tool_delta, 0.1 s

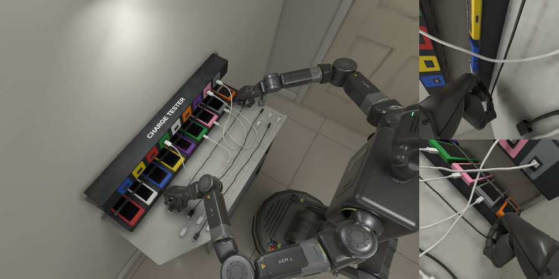R 158 1021 743, 0 100 0, -94 0 35, 0, tips 18 39 106, 19 54 108, 7 44 67, -10 41 60, -21 41 54. L -165 1016 236, -41 70 -58, 82 0 -58, 4, tips 18 -33 106, 18 -60 108, 6 -44 66, -10 -40 59, -21 -40 53. Base. Camera 1049, -1 88 48, 100 1 0

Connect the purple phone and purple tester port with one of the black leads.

R500500494500500500500t500503499i501495497m500500498r499501498l500500499 L497500498500500500496t500495498i500505498m500500497r500499499l500500499 B500500500
